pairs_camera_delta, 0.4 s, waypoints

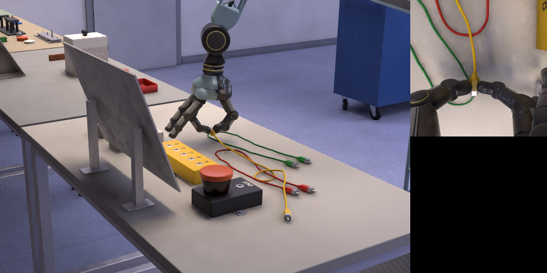R 12 -15 1931, -6 95 32, -97 2 -25, 7, tips 0 -23 158, 30 115 165, 0 7 161, -30 115 165. Camera 647, 0 -95 -33

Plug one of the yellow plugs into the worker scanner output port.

position x=+4 y=-23 z=-36 rotation rx=-2.2 ry=+9.9 rz=+14.1 grip=-7 thumb thumb_x=+0 thumb_y=+8 thumb_z=-4 index index_x=+0 index_y=-3 index_z=+2 middle middle_x=+0 middle_y=-14 middle_z=-9 ring ring_x=+0 ring_y=-3 ring_z=+1
